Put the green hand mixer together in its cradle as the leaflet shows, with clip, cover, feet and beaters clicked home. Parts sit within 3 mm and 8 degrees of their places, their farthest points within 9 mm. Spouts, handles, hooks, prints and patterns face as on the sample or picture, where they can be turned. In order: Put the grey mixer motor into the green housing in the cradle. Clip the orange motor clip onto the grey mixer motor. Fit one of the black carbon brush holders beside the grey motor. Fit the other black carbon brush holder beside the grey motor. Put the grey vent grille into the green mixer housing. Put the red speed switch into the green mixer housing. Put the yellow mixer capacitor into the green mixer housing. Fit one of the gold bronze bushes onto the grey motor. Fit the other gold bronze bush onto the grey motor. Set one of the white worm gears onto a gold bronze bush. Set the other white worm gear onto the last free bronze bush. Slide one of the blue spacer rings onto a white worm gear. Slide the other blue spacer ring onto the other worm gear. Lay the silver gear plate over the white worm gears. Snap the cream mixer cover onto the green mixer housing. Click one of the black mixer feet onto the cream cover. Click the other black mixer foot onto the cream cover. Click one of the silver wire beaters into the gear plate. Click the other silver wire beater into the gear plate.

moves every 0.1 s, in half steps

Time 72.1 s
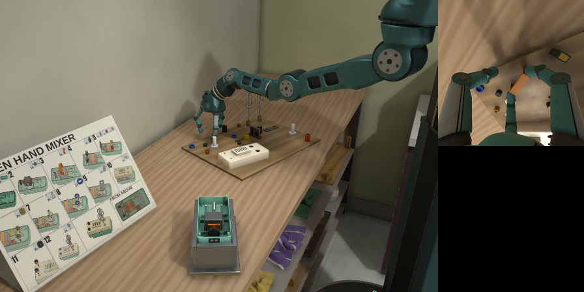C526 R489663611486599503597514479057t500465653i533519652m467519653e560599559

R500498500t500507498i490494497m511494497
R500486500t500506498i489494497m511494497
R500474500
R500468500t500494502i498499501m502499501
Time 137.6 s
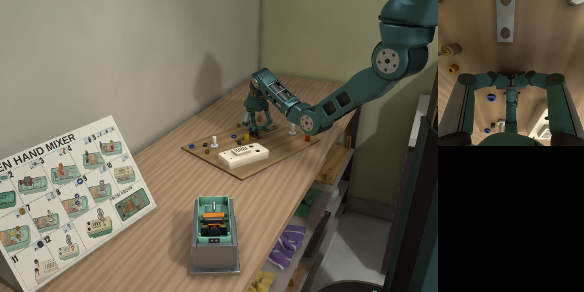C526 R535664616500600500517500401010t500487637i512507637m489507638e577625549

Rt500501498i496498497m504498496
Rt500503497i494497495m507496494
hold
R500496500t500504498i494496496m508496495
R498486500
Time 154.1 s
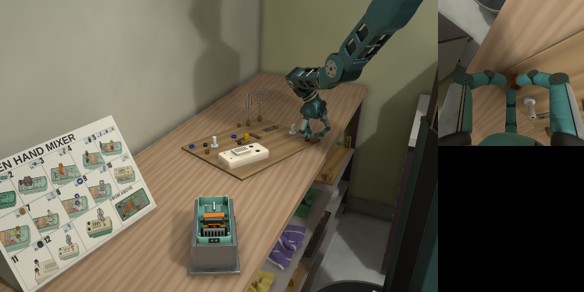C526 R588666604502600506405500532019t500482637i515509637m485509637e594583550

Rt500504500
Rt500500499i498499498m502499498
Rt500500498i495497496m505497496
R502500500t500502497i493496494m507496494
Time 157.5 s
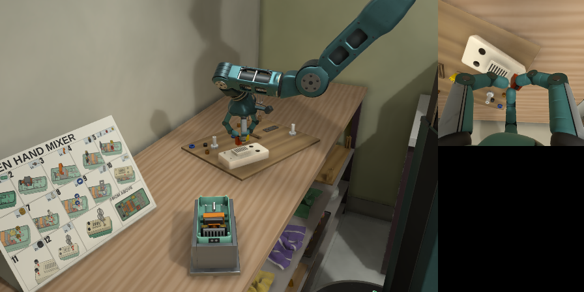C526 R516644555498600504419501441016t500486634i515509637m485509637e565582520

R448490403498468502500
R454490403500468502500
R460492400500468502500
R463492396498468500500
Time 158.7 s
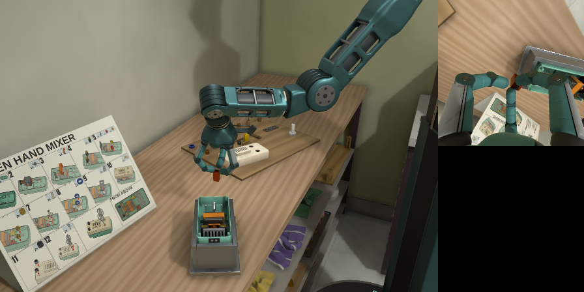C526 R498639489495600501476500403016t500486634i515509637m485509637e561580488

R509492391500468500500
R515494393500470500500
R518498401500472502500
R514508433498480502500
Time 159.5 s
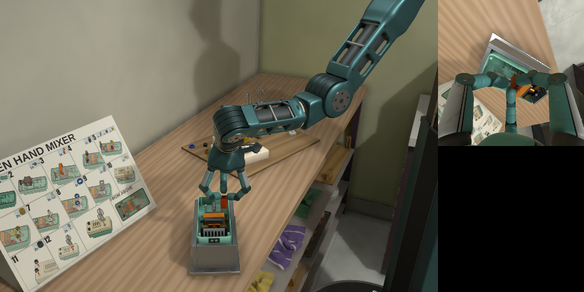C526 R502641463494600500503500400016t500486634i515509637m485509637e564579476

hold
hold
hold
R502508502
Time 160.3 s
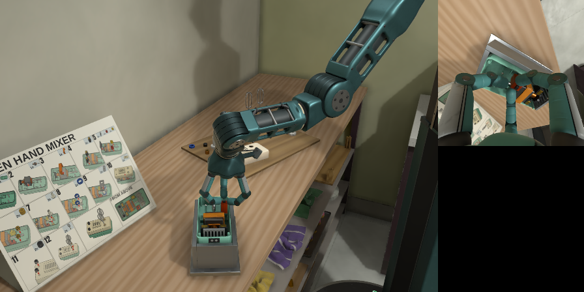C526 R502645463494600500503500400016t500486634i515509637m485509637e564579476

R500524500
R500522500
R500518500
R502512500
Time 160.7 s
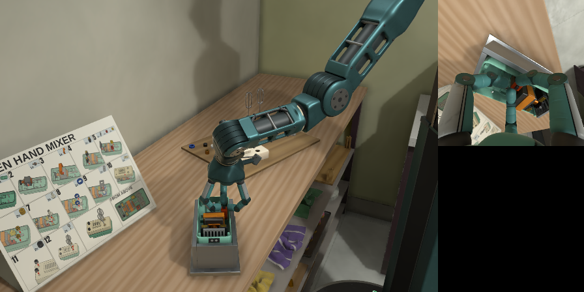C526 R502650463494600500503500400016t500486634i515509637m485509637e563578476

hold
hold
Rt500499500i493496495m507496495
R500502500t500497501i497498497m503498497
Rt500494502i501501499m499501499
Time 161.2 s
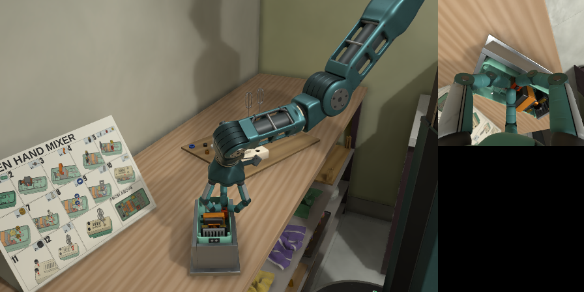C526 R502650463494600500503500400016t500485634i515509637m485509637e563578475

Rt500494503i503502500m497502500
Rt500496502m497502500
Ri503502501m497502500
Rt500499500
Rm498501500
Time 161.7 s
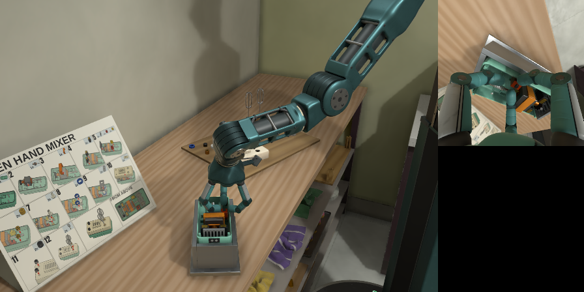C526 R502650463494600500503500400025t500479636i518510636m482511636e563578475

hold
hold
R500486500t500499500i502501500
R500474500500504500500
R495474510498518500500i501500500
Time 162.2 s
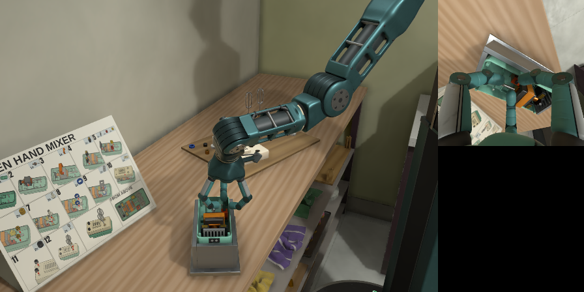C526 R502648463494600500502500400027t500479636i519511636m481511636e563578476

R489486523494536500500i499500500m501500500
R482492535494554500500
R481496543494564500500
R483496547494568498500
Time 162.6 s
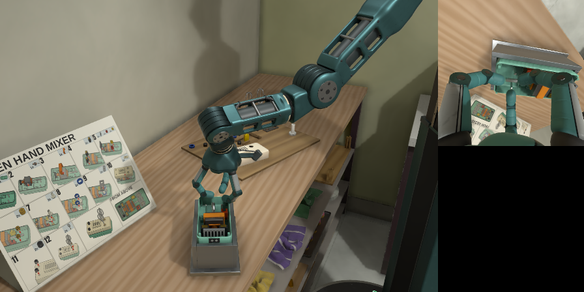C526 R499645469493600498468496405027t500479636i519511636m481511636e557574479

R487496549494568498500
R489494549496568500500
R491496547496568500500
R491498545496568500500
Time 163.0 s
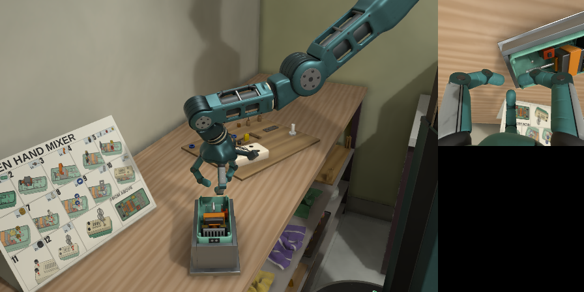C526 R496645480492600498423493437026t500479636i519511636m481511636e550568485

R491498545494568500500
R491500545494568500500
R493500545496568500500
R493498543496568500500
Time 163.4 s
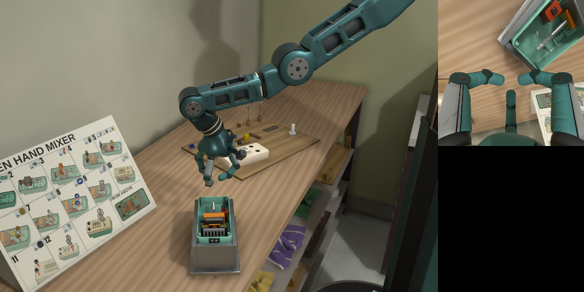C526 R495645488491600499404491475026t500479636i519511636m481511636e545564493

R495498542496568498500
R495498542494568498500
R495500542496570498500
R499502544496570500500
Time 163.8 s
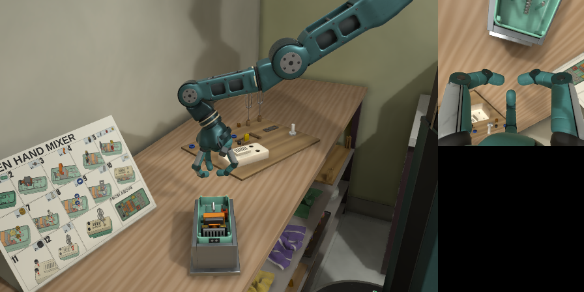C526 R493644498492600501405492531026t500479636i519511636m481511636e543563502

R501502544496568500500
R507502546496568500500
R511500545496568500500
R519502545494568500500
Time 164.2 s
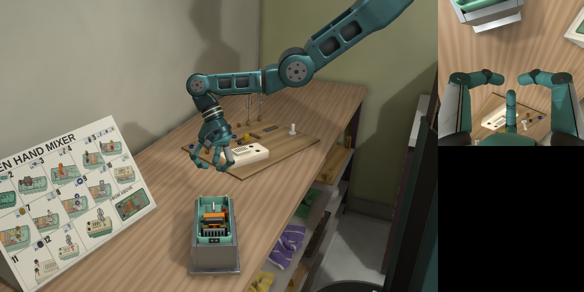C526 R495645508492600501431494572026t500479636i519511636m481511636e550571510

R527502544494568500500
R533502546496568500500
R539500546496568498500
R545500543496568498500
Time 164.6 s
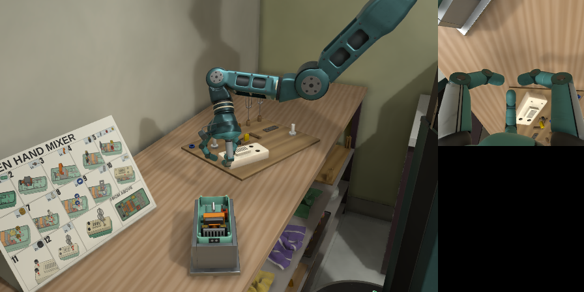C526 R502645517493600501473497596026t500479636i519511636m481511636e563582515

R547502541496568500500
R543502541496568500500
R535498544494568500500
R525498548494568498500
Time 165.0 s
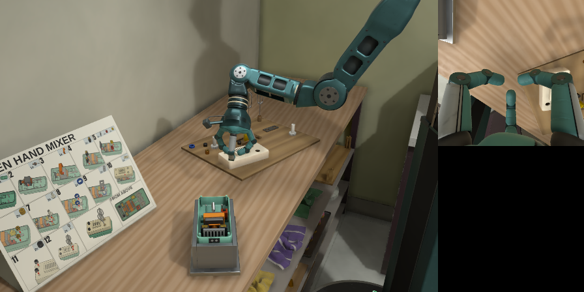C526 R510645526494600501522501597026t500479636i519511636m481511636e577590517

R516500555494568498500
R502500566496568498500
R495502574496568500500
R493504583496568500500
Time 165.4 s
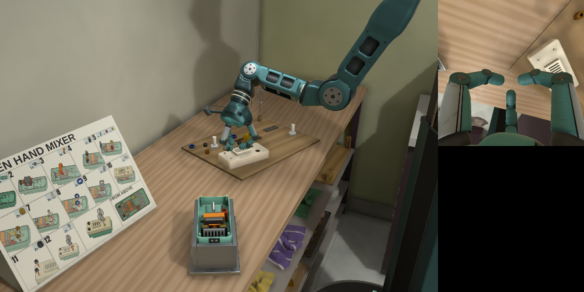C526 R511645538495600499561504579026t500479636i519511636m481511636e582592520

R498506588496568498500
R502504592496568498500
R506506594496568498500
R512508597498568498500
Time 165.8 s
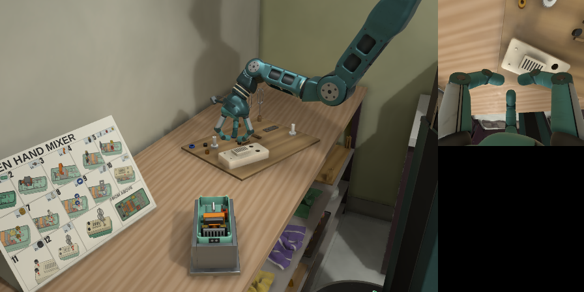C526 R512646559496600498594505534026t500479636i519511636m481511636e583591526

R516508599498568500500
R521508601498568500500
R527510603496568498500
R533510604496568498500
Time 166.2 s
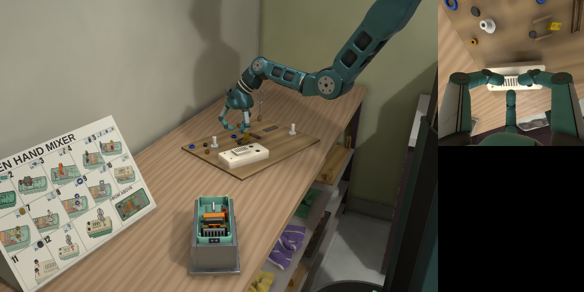C526 R516648581495600496599504485026t500479636i519511636m481511636e583588532

R537512604498568498500
R541512606498566498500
R545514601498564500500
R539522582500552500500
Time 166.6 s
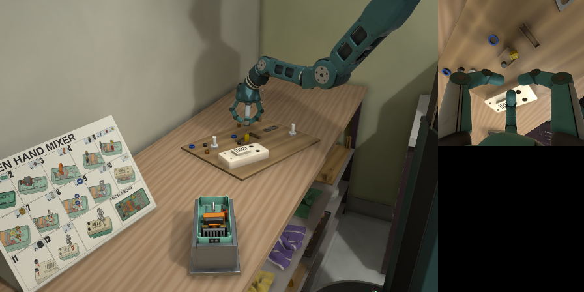C526 R525651602494600496581503442026t500479636i519511636m481511636e583584541

R530532558502536502500
R516536531502518500500
R505534510502506500500
R500520498
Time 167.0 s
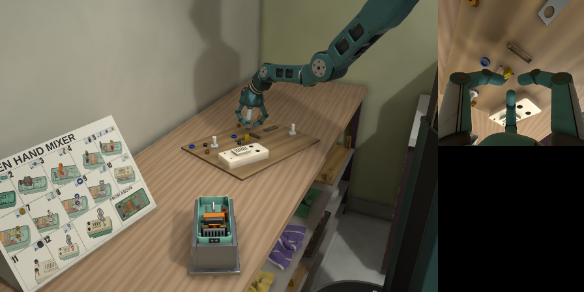C526 R528657608493600497574503432026t500479636i519511636m481511636e582580546

hold
hold
hold
R498510500500498500500
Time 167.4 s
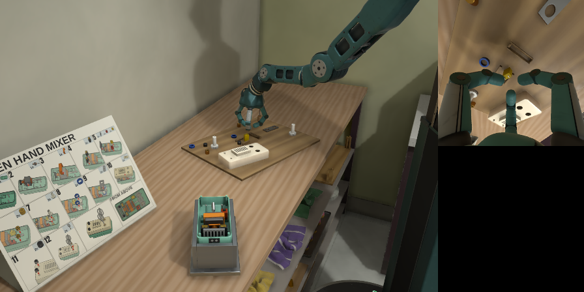C526 R528658608493600498574504433026t500479636i519511636m481511636e582581546

R498520500500496500500
R498526500500496500500
R498530500500496500500
R498526500
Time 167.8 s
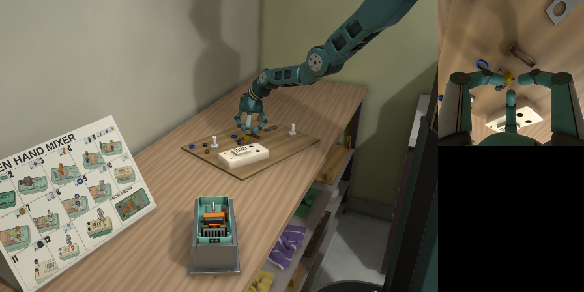C526 R527664608494600498576503435026t500479636i519511636m481511636e579577549

R500522500
R502512500
hold
hold
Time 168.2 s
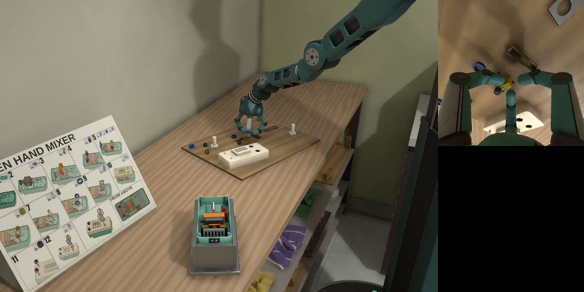C526 R528666608493600498576504435026t500479636i519511636m481511636e578574552

Rt500503500i498499500m502499500
Rt500508500i496498500m507496500
Rt500505500i496498500m504498500
Rt500504500i496498500m504498500
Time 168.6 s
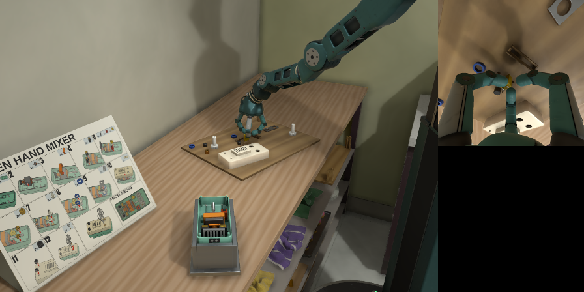C526 R528666608493600498576504435016t500484636i515509636m486508636e578574552

Rt500503500i496497500m504498500
Rt500503500i496498500
Rt500500499i499499499m501499499
Rt500501497i498499497m504498496
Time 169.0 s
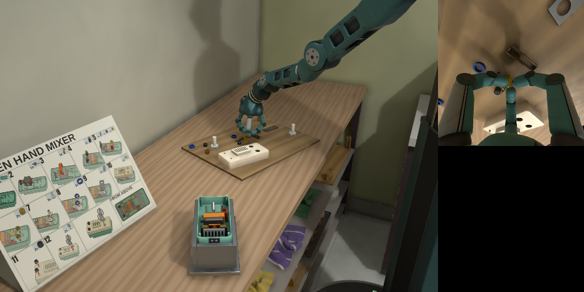C526 R528666608493600498576504435013t500485637i512507636m487508638e578574552

Rt500504496i496498496m507496494
Ri495497497
R498498500
R498486500t500505497
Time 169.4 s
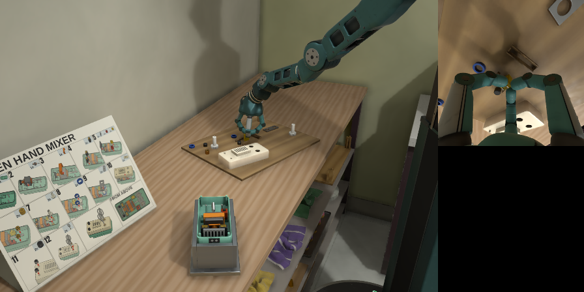C526 R527666608493600498576504435009t500485636i507504633m487507636e578574552

R500474500
R502468498
R502468498
R500480498
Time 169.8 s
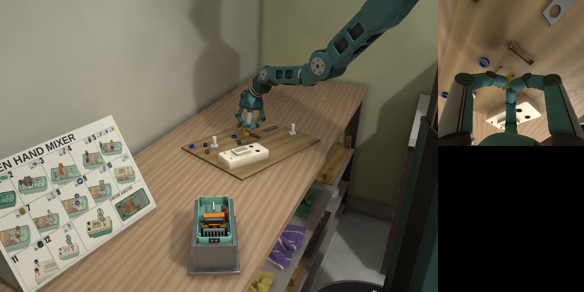C526 R528659608493600498576504435009t500485636i507504632m487507636e581579547

R500492500
hold
hold
R500490500
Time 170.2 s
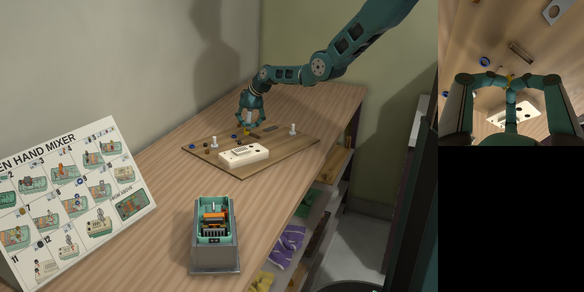C526 R528659608493600498576504435009t500485636i507504632m487507636e581580547

R498478500
R498468496500498500500
R493466486500496500500
R475468458500490500500
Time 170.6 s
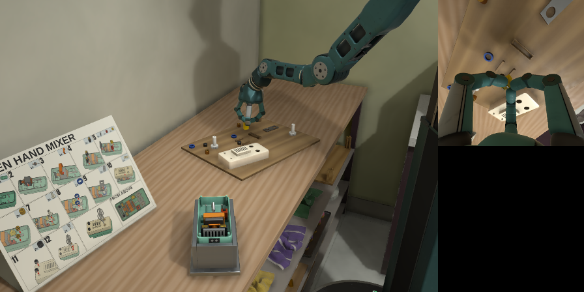C526 R527653606493600498577504436009t500485636i507504632m487507636e583582545

R459474424500482500500
R454478405500478500500
R457480397500478498500
R465480396500476498500
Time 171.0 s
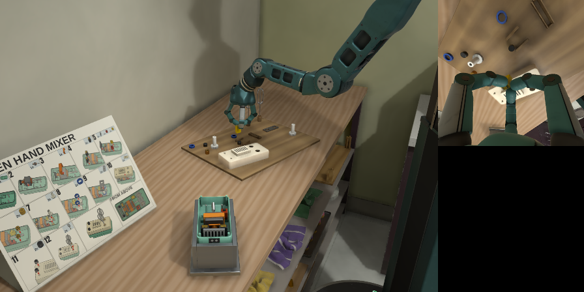C526 R517648586494600498586504449009t500485636i507504632m487507636e583588534

R469480396498476500500
R471482396498476500500
R471482396500476500500
R471482394500474500500
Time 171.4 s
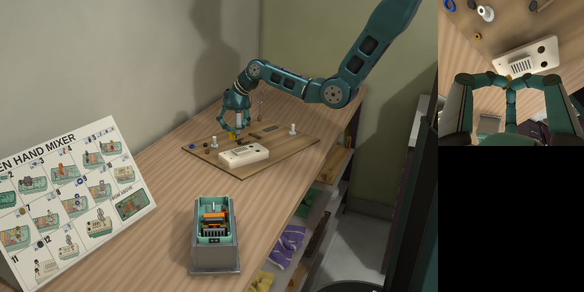C526 R512644564495600497594504465009t500485636i507504632m487507636e585592523

R471482394498474498500
R471484394498474498500
R471484396498472500500
R473486394498472500500
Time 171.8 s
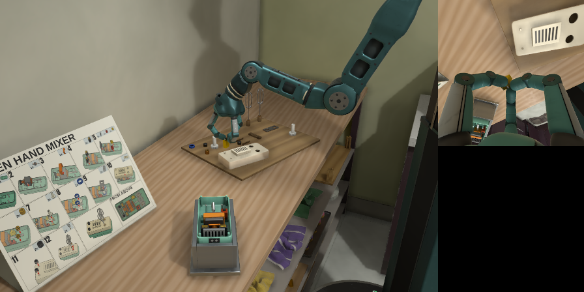C526 R506641542496600496599503484009t500485636i507504632m487507636e585594516

R475488393498472500500
R473490394500472500500m507495495
R473490394500472500500
R473490394498472500500
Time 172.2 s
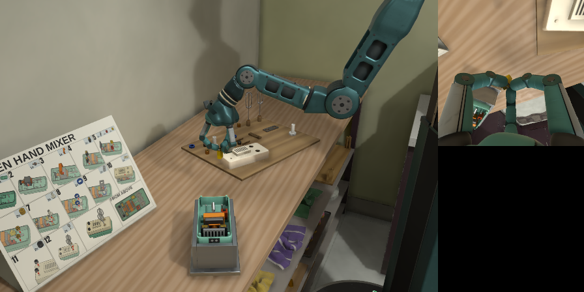C526 R500638520498600496600503504009t500485636i507504632m487507636e583594510

R475492393498472500500
R475494393498472500500
R473496392498472500500
R473496392498472500500
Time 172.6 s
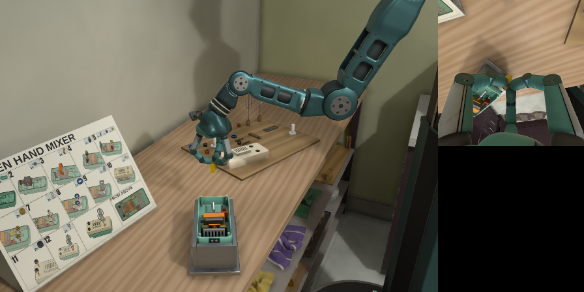C526 R495637497499600495597502525009t500485636i507504632m487507636e578592504

R473498394498474500500m506495495
R475498393498474502500m506495495
R477500391498474502500m506495495
R483502393498476500500m506495495
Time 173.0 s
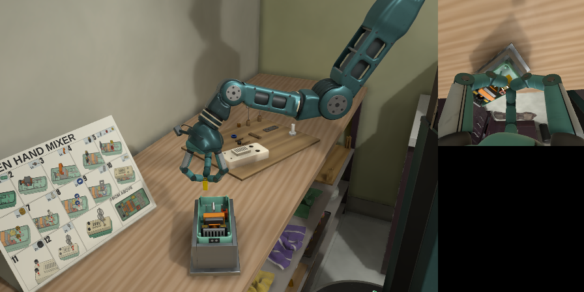C526 R490637474500600494590503542009t500485636i507504632m487507636e572589497

R488504401498478500500m506495495
R494510432498486500500m506495495
R498518468498494500500m506495495
R502522494m506495495
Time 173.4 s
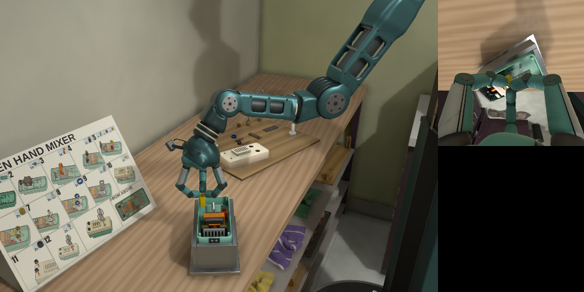C526 R489640462501600493586503550009t500485636i507504632m487507636e568586491

R500518502m506494495
Rm506494495
R500504502500500502500m506494495
R500500500m506494495
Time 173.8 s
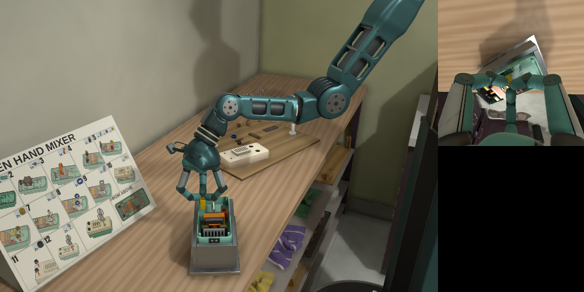C526 R489642463500600493586504550009t500485636i507504632m487507636e568586491

Rt500505497m506494495
R500500500m506494495
R502508500500500498500m506494495
R502516500m506494495
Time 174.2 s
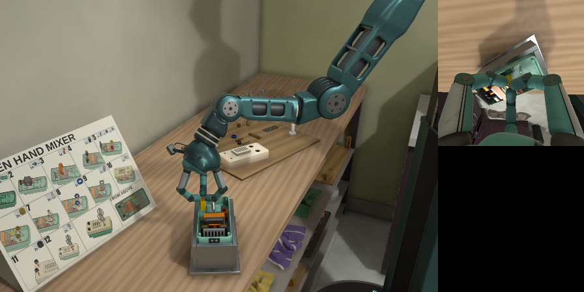C526 R489643462501600493586503550009t500485636i507504632m487507636e568586491

R500520500m506494495
R500520500m506494495
R500522500m506494495
R500522500m506494495
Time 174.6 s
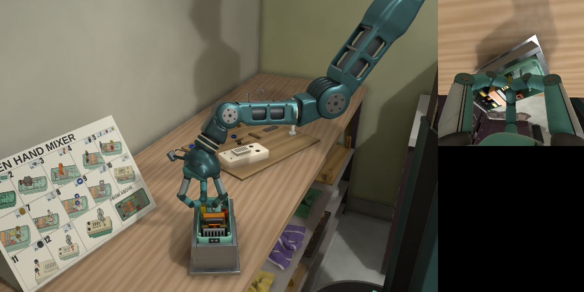C526 R489647462501600493586503550009t500485636i507504632m487507636e568586491

R500520500m506494495
R500518500m506494495
R500512500m506494495
Rm506494495
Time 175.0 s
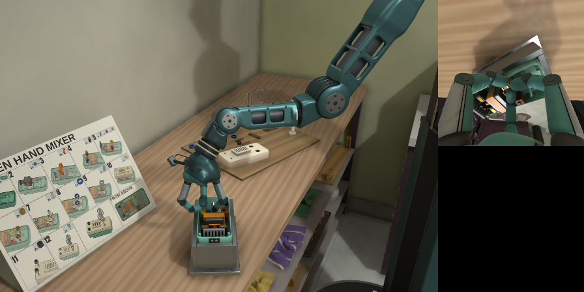C526 R489651462501600493586503550009t500485636i507504632m487507636e568585491

Rm506494495
Rm506494495
Rt500504498m505495496
Rt500501499m502498499
Rt500499500m499500500
Rt500498500i501501500m499501500
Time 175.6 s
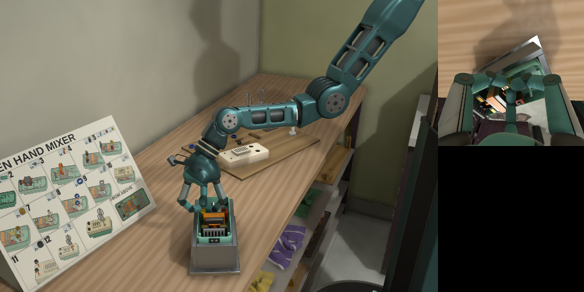C526 R489651462500600493586503550009t500484636i507504632m487508636e568585491

Rt500497500i502501500m498501500
Rt500497500i503502500m497502500
Rt500497500m498501500
hold
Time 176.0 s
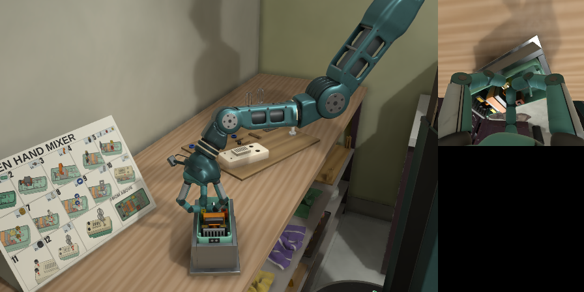C526 R489651462501600493586503550015t500481636i510506632m485509636e568585491

hold
hold
R500486500t500501500
R500472500
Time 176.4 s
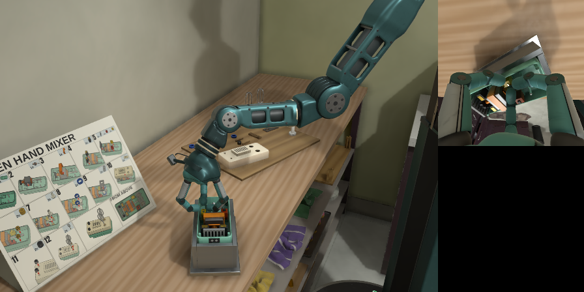C526 R489649462500600493586503550016t500481636i510506632m484509636e568586491

R500464500i503502501
R500466500i505503503
R500478500
Ri503502503
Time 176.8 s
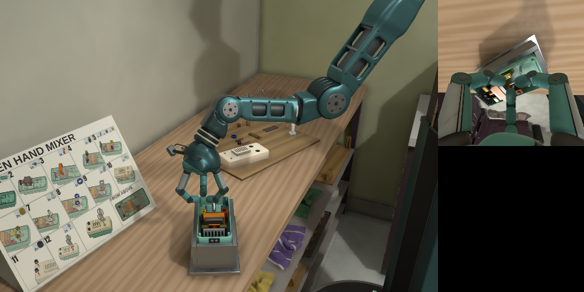C526 R489643462500600493586503550019t500481636i514508635m484509636e568586491

Rt500500501i502501502
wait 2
B500500495
B500500486
B500500475
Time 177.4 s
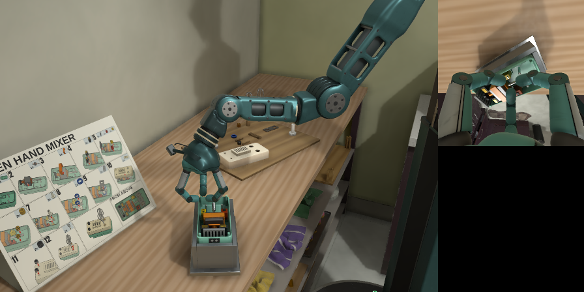C526 R488643464500600493587503549020t500481637i515509636m484509636e568586492

B500500465
R500500502498502498500 B500500455
R500500504 B500500446
R500500504500500500500 B500500439
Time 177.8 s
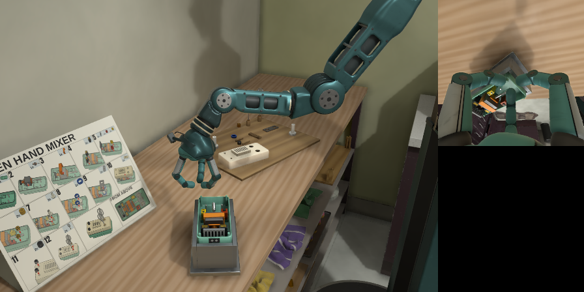C526 R485643483500600492593503537020t500481637i515509636m484509636e567586500

B500500433
B500500427
R500498500 B500500422
B500500418
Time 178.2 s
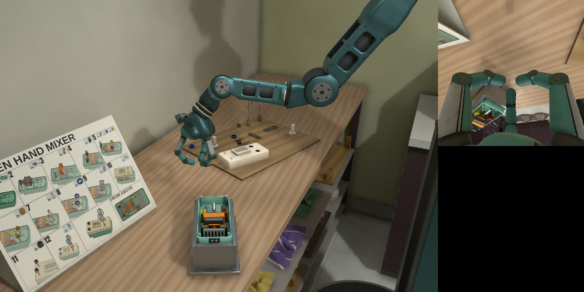C526 R484643514498600493598503518020t500481637i515509636m484509636e568586514

R500500502 B500500416
B500500416
B500500416
B500500418
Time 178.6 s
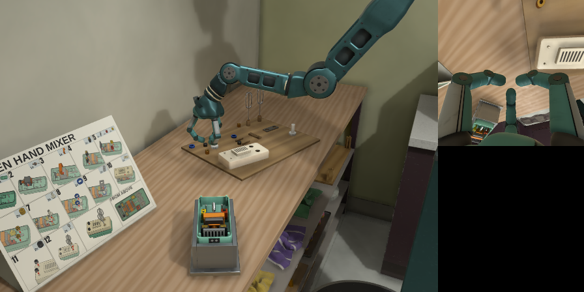C526 R491643550497600493600503493020t500481637i515509636m484509636e573586530

B500500421
B500500426
B500500432
B500500439
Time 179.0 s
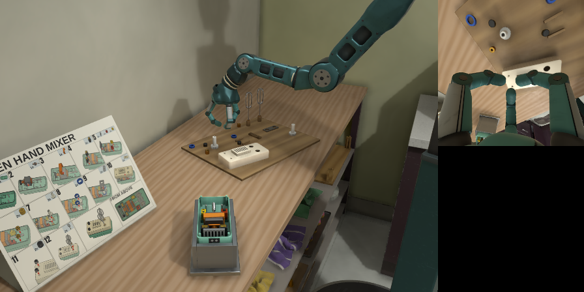C526 R505643580495600494596503472020t500481637i515509636m484509636e580586542

B500500447
R498498498 B500500455
B500500465
R498500498 B500500474
